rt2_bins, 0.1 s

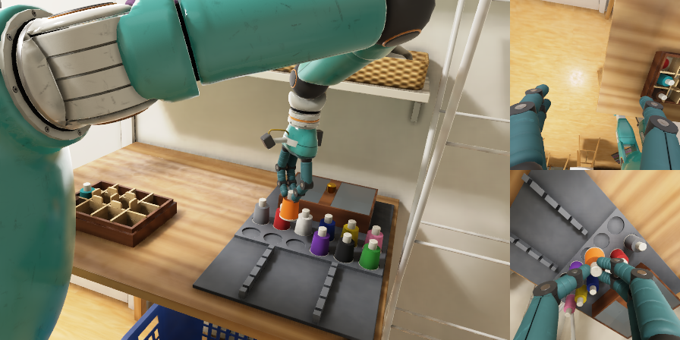R 461 -383 136, 3 3 -100, 76 65 4, 8, tips 0 -14 145, 12 11 146, -12 11 146. L 441 327 210, 0 0 -100, 0 -100 0, 126, tips 0 75 145, 12 -74 147, -12 -74 147. Base. Camera -318 -494 498, 90 22 -38, 27 -96 8

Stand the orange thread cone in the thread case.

0 129 146 129 128 128 128 255 128 128 128 128 128 128 128 128 128 128 128 128 128 128 128 0 128 128 128 128 128 128 128 128 128 128 128 128
